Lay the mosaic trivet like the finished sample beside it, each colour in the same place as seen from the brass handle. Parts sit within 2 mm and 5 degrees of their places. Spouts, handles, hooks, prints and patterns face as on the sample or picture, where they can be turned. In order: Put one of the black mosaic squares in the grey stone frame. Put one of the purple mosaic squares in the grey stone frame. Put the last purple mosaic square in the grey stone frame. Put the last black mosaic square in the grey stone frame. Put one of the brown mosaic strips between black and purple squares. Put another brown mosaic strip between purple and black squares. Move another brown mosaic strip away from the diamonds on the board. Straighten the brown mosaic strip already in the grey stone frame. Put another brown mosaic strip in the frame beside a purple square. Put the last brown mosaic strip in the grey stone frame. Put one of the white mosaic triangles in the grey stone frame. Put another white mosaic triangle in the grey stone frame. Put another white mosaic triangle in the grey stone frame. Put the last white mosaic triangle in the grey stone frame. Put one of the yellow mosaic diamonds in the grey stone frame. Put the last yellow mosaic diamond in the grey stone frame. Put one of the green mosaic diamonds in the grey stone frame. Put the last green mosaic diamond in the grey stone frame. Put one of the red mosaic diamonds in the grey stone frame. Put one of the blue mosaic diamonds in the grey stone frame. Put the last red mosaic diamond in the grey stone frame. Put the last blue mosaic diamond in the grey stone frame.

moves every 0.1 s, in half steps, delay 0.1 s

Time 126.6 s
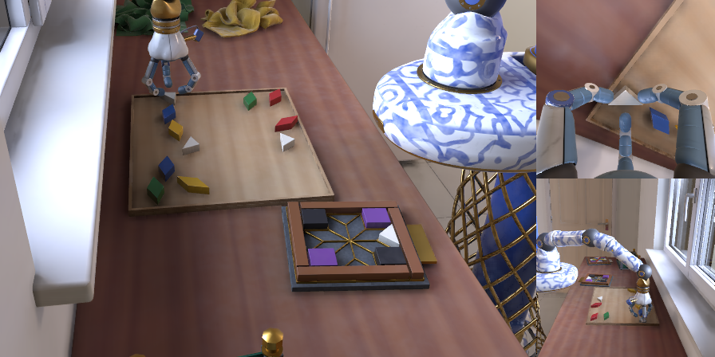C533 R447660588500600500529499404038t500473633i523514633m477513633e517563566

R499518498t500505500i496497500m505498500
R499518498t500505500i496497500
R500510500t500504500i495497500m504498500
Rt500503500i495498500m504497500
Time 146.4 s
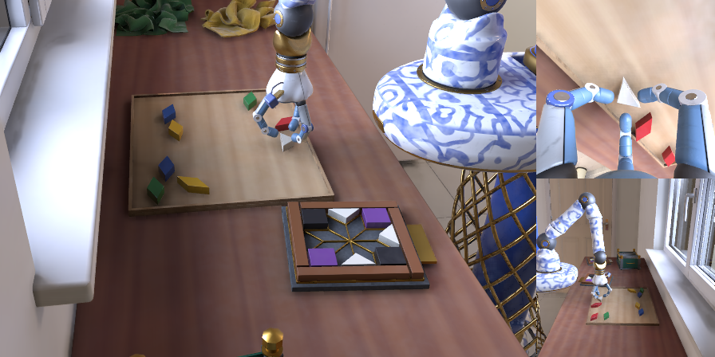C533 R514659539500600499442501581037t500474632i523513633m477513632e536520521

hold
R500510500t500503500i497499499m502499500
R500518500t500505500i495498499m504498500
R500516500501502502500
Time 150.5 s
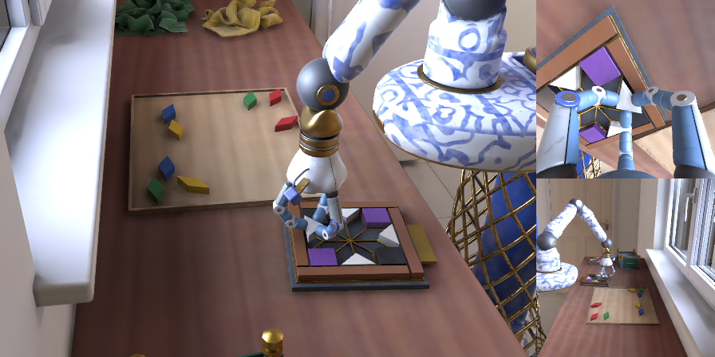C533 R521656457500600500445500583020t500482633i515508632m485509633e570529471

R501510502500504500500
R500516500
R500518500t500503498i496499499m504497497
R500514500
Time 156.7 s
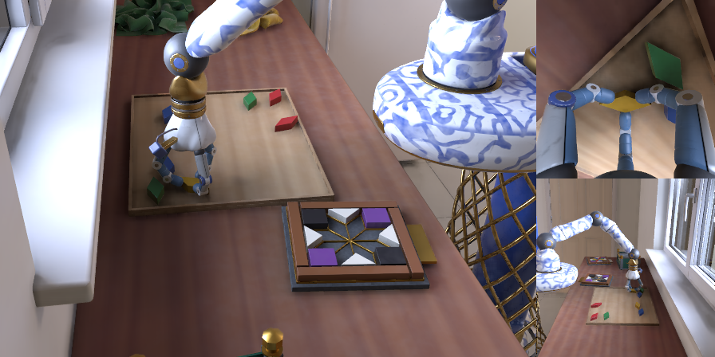C533 R469662497500600500450500587032t500474633i521511633m480511633e531547489

hold
R500498500
R500486500i496499498
R502474499e512488492
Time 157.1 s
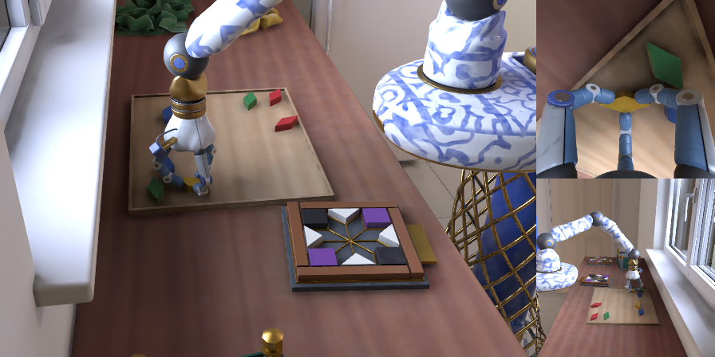C533 R469662497500600500450500587032t500475632i521511632m480511632e531547489

R511468494e519480489
R523468488502498499500
R549470470502496499500
R577474454500492500500
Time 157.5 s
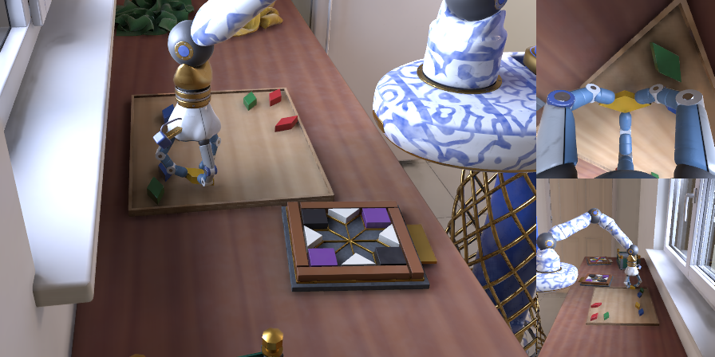C533 R472656495500600500450500586031t500475632i521511632m480511632e534543487

R595480443500490500500
R598486442499490498500
R600492441501492497500
R601496439501492497500
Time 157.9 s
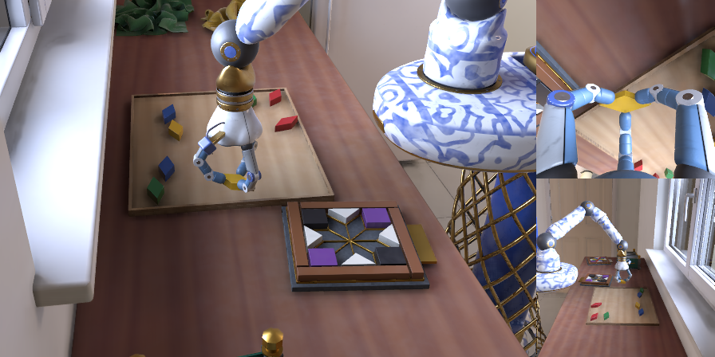C533 R491652483499600500444500583031t500475632i521511632m480511632e547532482

R600498439499490498500
R598502440499490498500
R598506442500490500500
R593510446502492499500e562492476
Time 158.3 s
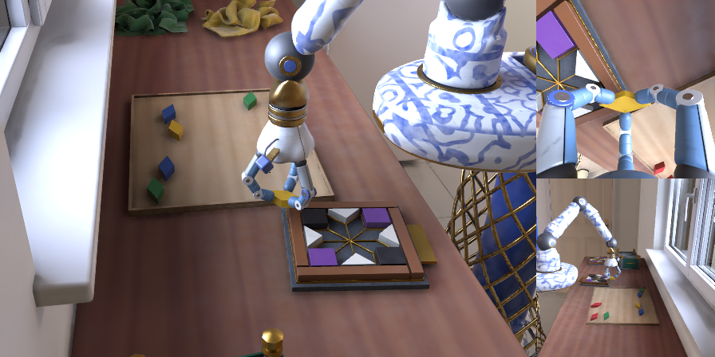C533 R512652470499600500438500579031t500475632i521511632m480511632e561526478

R576514456499494498500e548500479
R554518468499494498500e528506484
R529514481
R510508492
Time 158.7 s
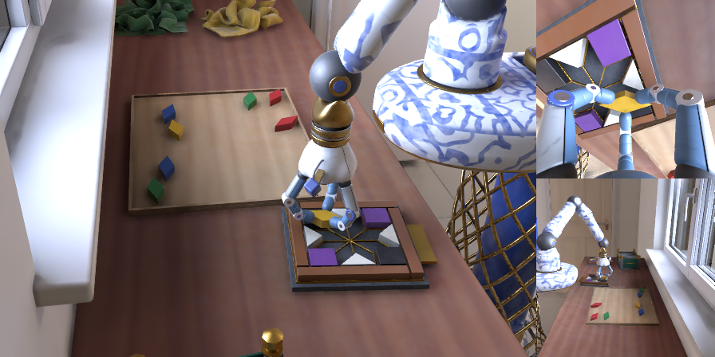C533 R526655462500600500434500576031t500475632i521511632m480511632e571525474

hold
hold
Ri496500498
hold
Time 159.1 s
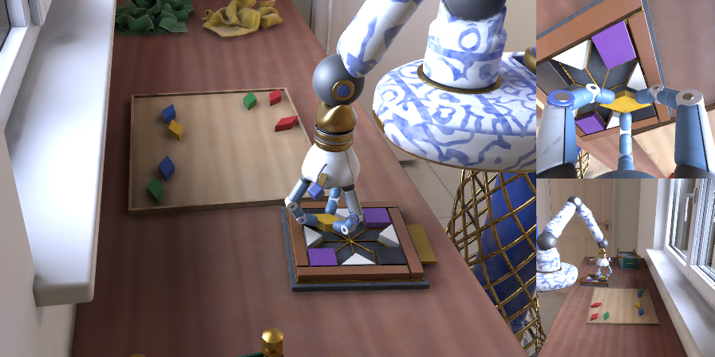C533 R527656461500600500434500576031t500475632i521511632m480511632e572526473

R500500500
R500506500
R500512500
R498516501500502500500
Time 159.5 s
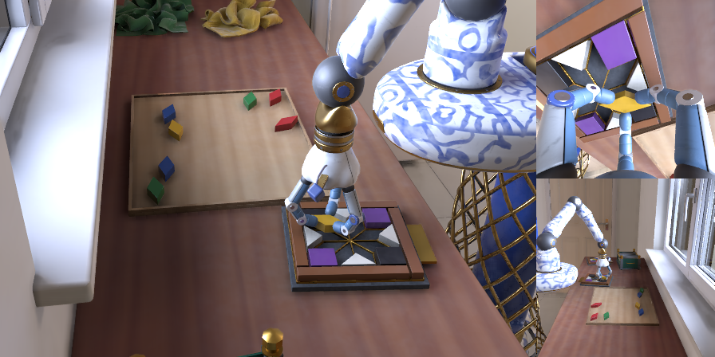C533 R527657461500600500434500576032t500475632i520511632m480511632e571526473

R498516501
R500512500
R500506500
hold
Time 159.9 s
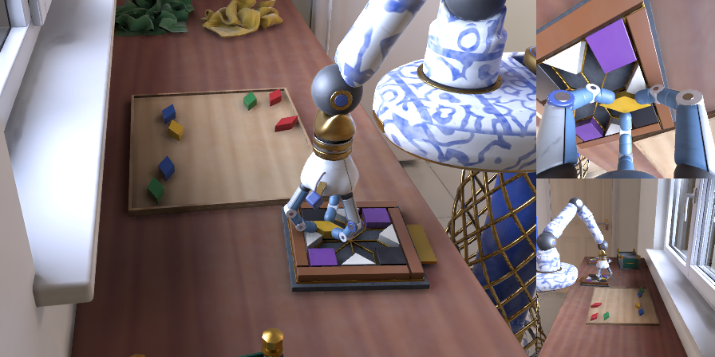C533 R527660461500600500435500576032t500475632i520511632m480511632e570528472

hold
hold
R501500502500498500500
hold
hold
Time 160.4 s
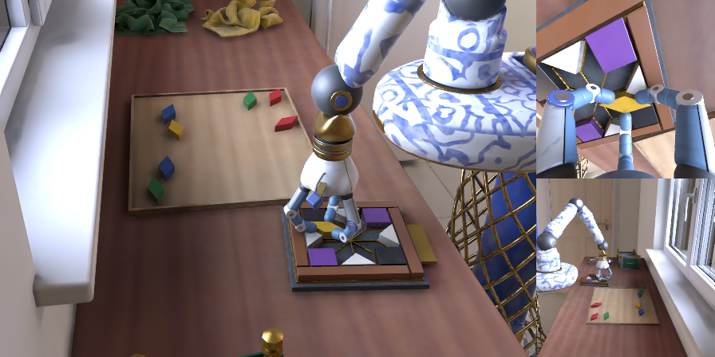C533 R527660462500600500434500576032t500475632i520511632m480511632e569528472

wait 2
Rt500501500i498500500m502499499
Rt500499500i499500500m501500500
Ri501501500m499500500
Rt500498500i502501500m498501500
Rt500497500i503502500
Rt500497500i503502500m497502500
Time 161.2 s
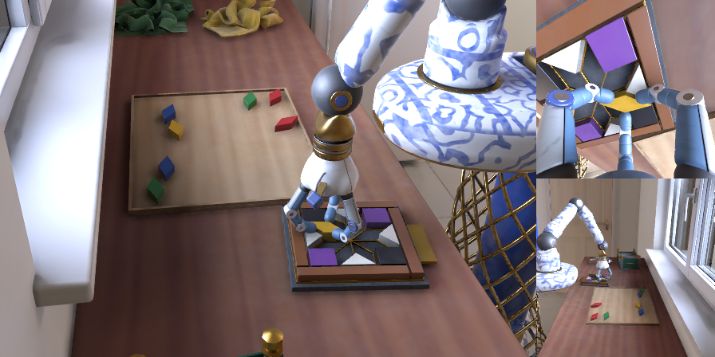C533 R527660462500600500434500576033t500474632i521512632m479511632e569528472

Rt500497500i504503500m495503500
hold
hold
Ri502501500m498502500
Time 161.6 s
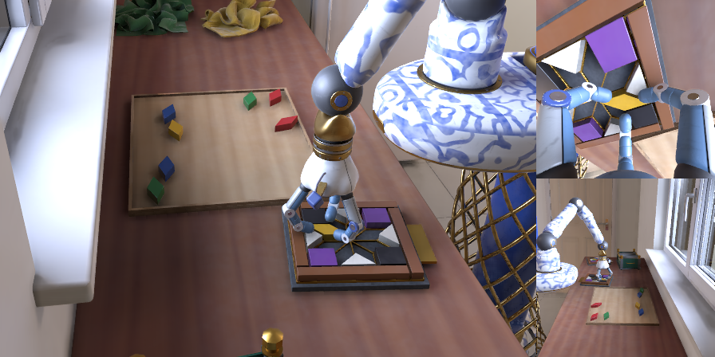C533 R527660462500600500434500576042t500470632i525514632m475514632e569528472

R499494503
R497484503500498500500
R485478518500492500500
R466478542500484500500
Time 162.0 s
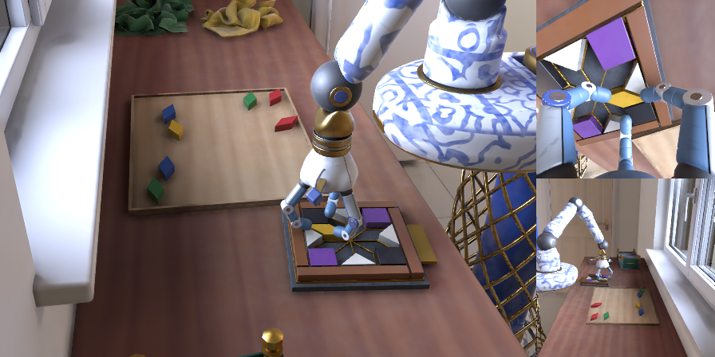C533 R526658462500600500434500575045t500470632i526515632m474515632e570527473

R445482566500476500500
R431486580500470500500
R425490588501466502500
R422492591501466502500
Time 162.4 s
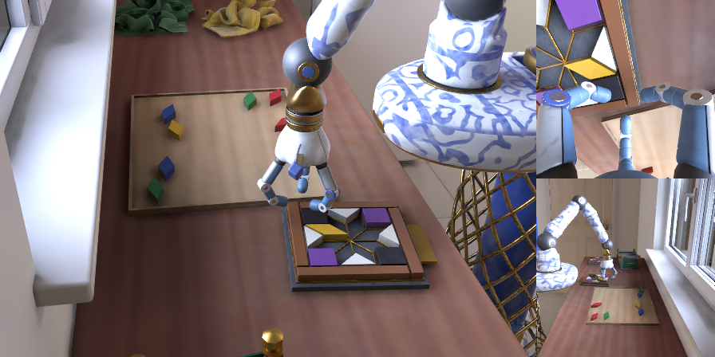C533 R515655476500600500421500561045t500470632i527515632m474516632e561524480

R424494591500466500500
R424496590500466500500
R424498590501466502500
R426500590501466502500
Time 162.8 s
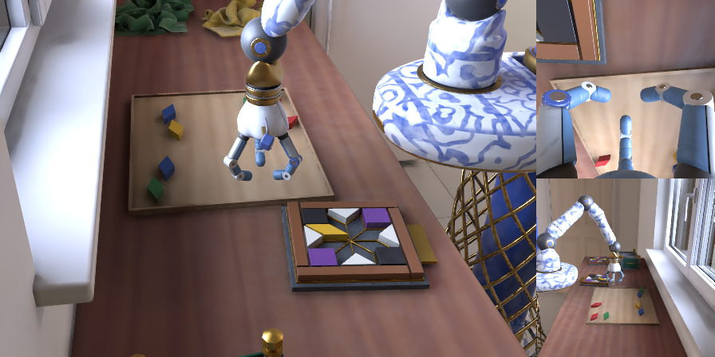C533 R499654495500600500408501539045t500470632i527515632m474516632e547524492

R424500590501464502500e447518553
R426502590501464502500e448522552
R426502590501466502500e450526556
R426504590501466502500e450528558
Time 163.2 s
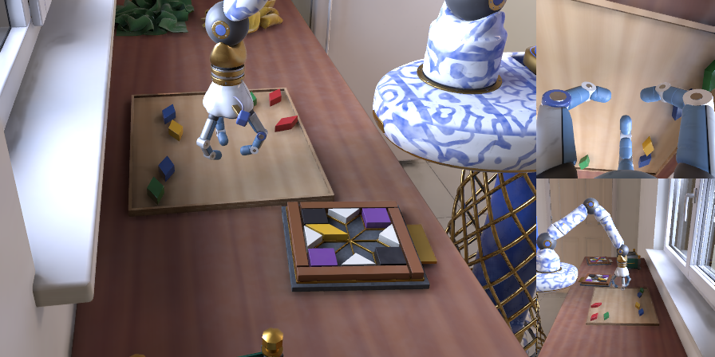C533 R483654514500600500401500514045t500470632i527515632m473516632e535527504

R424504590501466502500
R426506590501466502500
R428510589501466502500
R431512586501468502500
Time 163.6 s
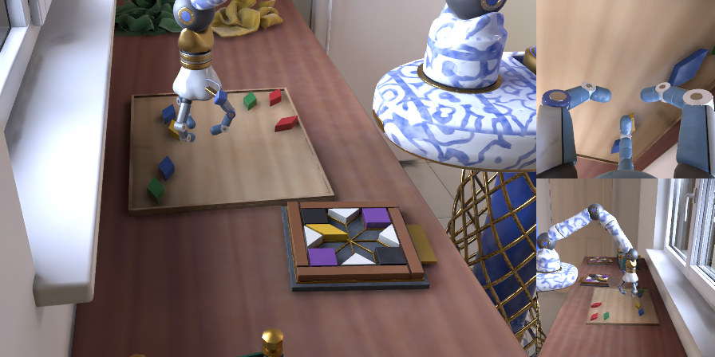C533 R467655533500600500401500489045t500470632i527515632m473516632e525534517

R437514575501472502500
R451516560501478502500
R469514538501486502500
R485510518
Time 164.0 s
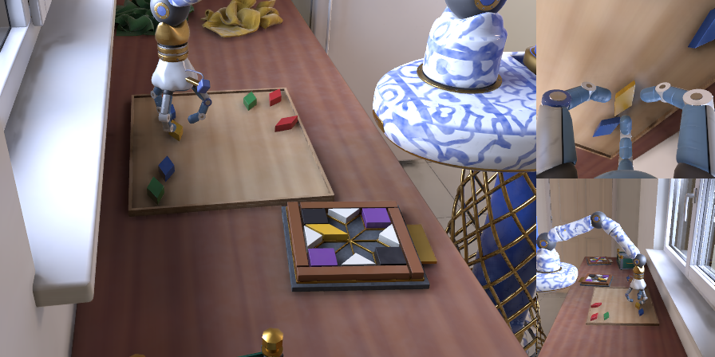C533 R455659547500600500404500471045t500470632i527515632m473516632e517544529

R496506506501498502500
hold
hold
hold
R499508498t500506500i496498500m504498500
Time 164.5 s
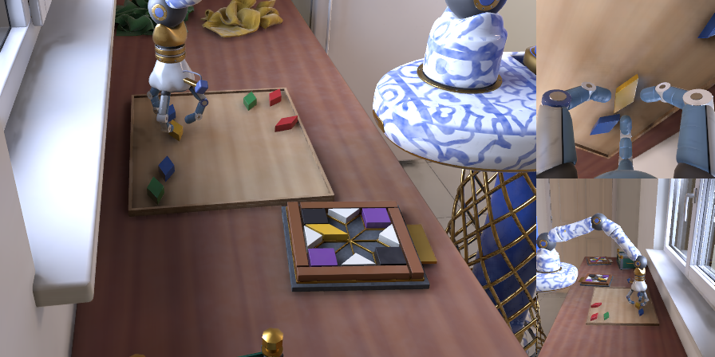C533 R454660549500600500405500469045t500470632i527515632m473516632e516547531

R501518497500498500500
R502518499t500505500i496498500m504498500
R500510500t500503500i496498500m504497500
Rt500503500i496498500m504497500
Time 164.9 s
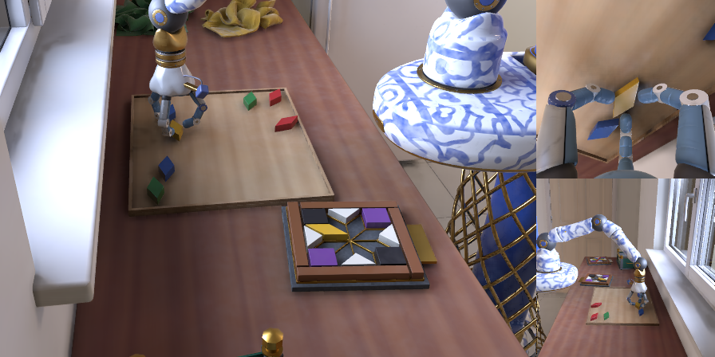C533 R454663549500600500405500468036t500475632i523513632m477514632e515548531

R500500500i496498500m504497500
Rt500498500i499500500m501500500
Rt500500499i497498498m503498498
hold
Rt500503499i496497498m504498498
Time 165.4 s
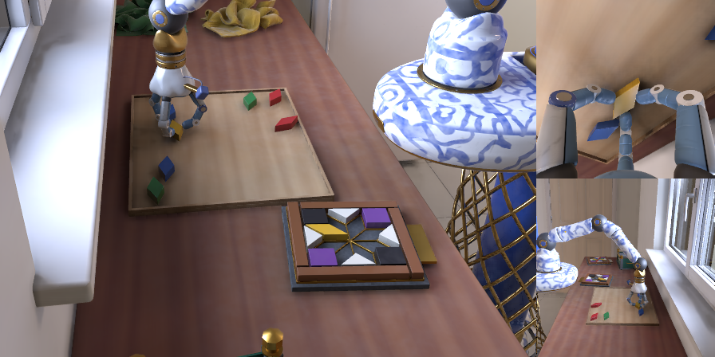C533 R454663549500600500405500468032t500476632i520512633m480512632e515549531

R500498500i497498499m503498499
R500488500
R502478499
R508470493500498500500
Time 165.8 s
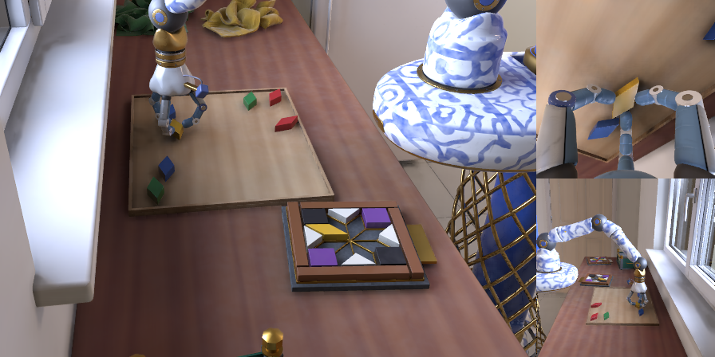C533 R454661549500600500405500468030t500476632i519512632m481512632e516548531

R517472483499496498500
R535476462499490498500
R556482442500484500500
R570484429500480500500
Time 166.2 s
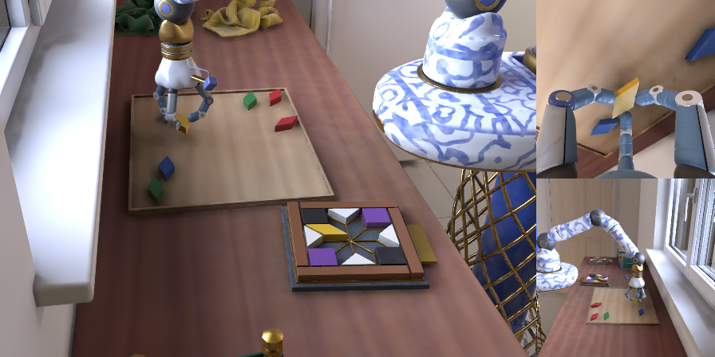C533 R460656543500600500407500463030t500476632i519512632m481512632e519541528

R575488425500478500500e540448456
R576490422499478498500
R576492422501478497500
R576492422499478498500
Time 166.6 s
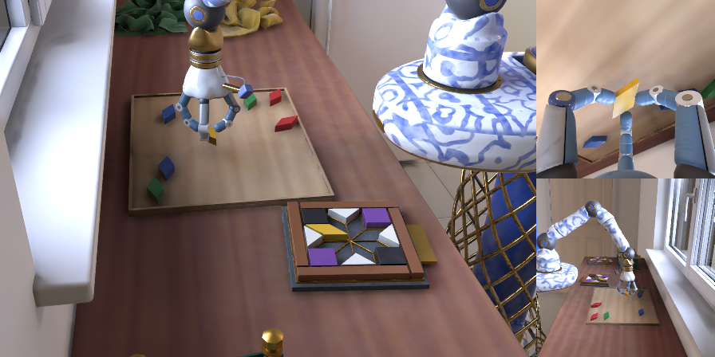C533 R475653527499600500414499449030t500476632i519512632m481512632e527530520

R576494422499478498500i499497499m501497499
R576496422499480498500
R578496421499480498500
R576498422500478500500
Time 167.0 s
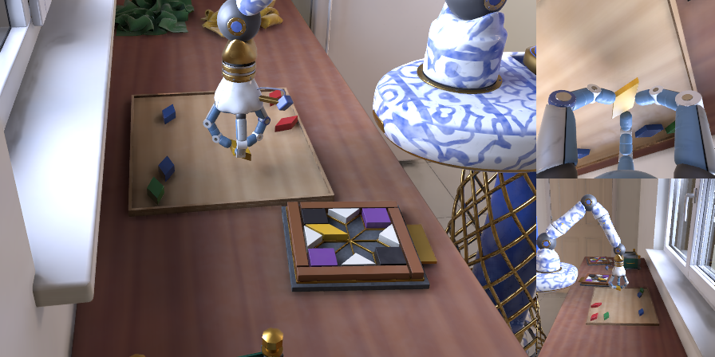C533 R492652511500600500423500436030t500476633i519512632m481512632e536522512

R576498422500478500500
R576498420499478498500
R576498422499478498500
R578500421499478498500
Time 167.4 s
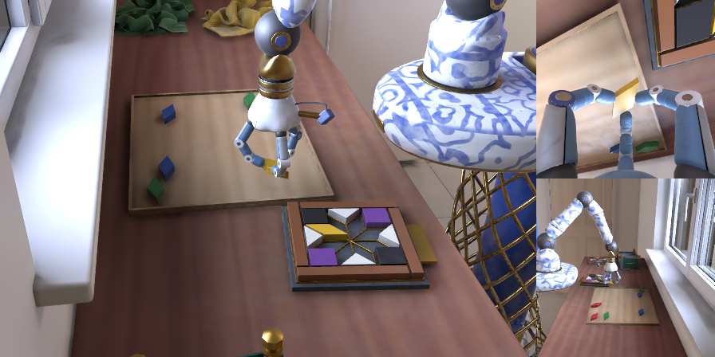C533 R508652494500600500434500425030t500476633i519512632m481512632e544518505

R578500421500478500500
R576502422500478500500
R576502422499478498500
R576504422499478498500e550502455
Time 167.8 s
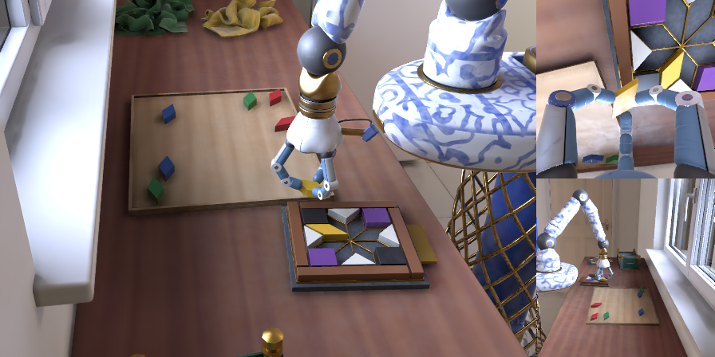C533 R524652478499600500447500415030t500476633i519512632m481512632e554516496

R579506423499478498500
R578508426500480500500
R569508431500482500500
R554510443500484500500
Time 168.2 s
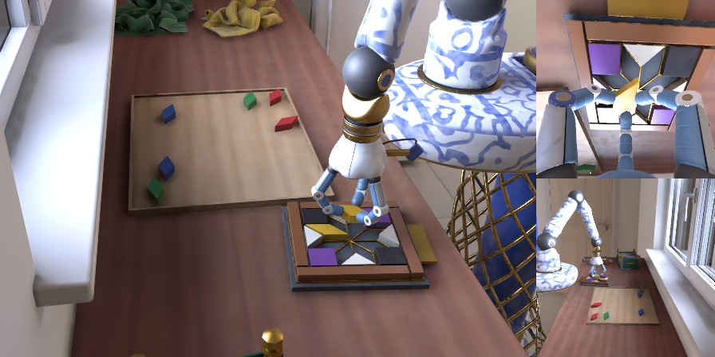C533 R540654462500600500461500408030t500476633i519512632m481512632e564517486

R539512461499488498500
R522510479
R509506490
hold
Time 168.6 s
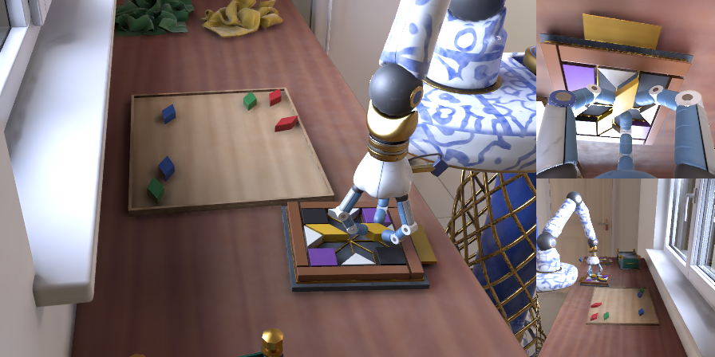C533 R547656455500600500467500405030t500476633i519512632m481512632e569519481

hold
hold
hold
R500506500500498500500
R499512498
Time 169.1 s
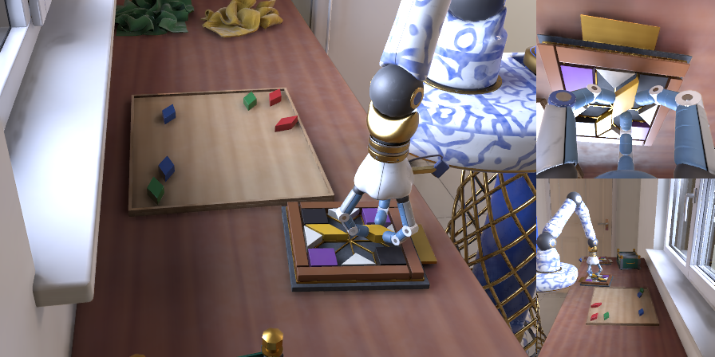C533 R547656454500600500467500405030t500476633i519512632m481512632e569519481

R499516498
R500516500
R500512500
R500506500
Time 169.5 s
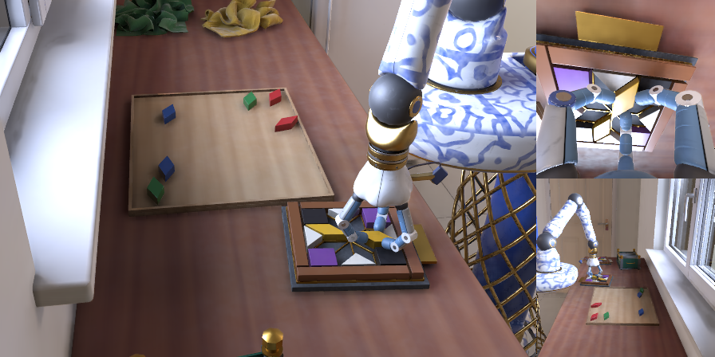C533 R547660454500600500468500405030t500476633i519512632m481512632e568522479

R500502500
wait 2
Ri500498499m500498499
Rt500501500i500499500m500499500
Rt500499500i501500500m499500500
